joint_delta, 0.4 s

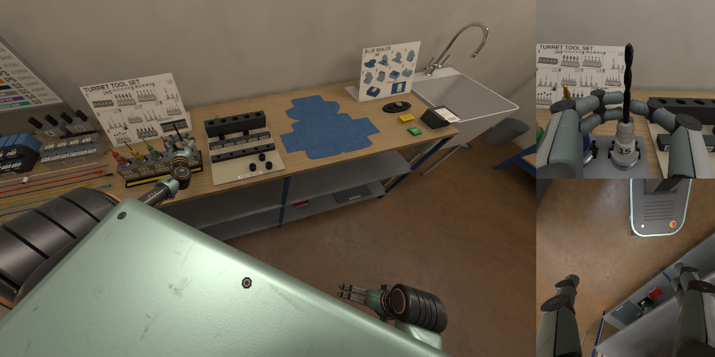R joints -36 10 135 8 -98 -83, 226 -258 47, 1 0 -100, 1 100 0, 126, tips 0 -75 146, 12 74 147, -12 74 147. L joints -19 43 91 -66 -44 -155, 493 627 183, 76 65 -1, 65 -76 -2, 5, tips 0 13 129, 12 -10 130, -12 -9 130. Torso joints 869. Base. Head 24 57. Camera 115 30 738, 50 23 -84, 41 -91 0

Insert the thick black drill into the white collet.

Rt500500500i500500500m500500500 L501498497497502502498t500500499i500501500m500501499 B500500500 E500500
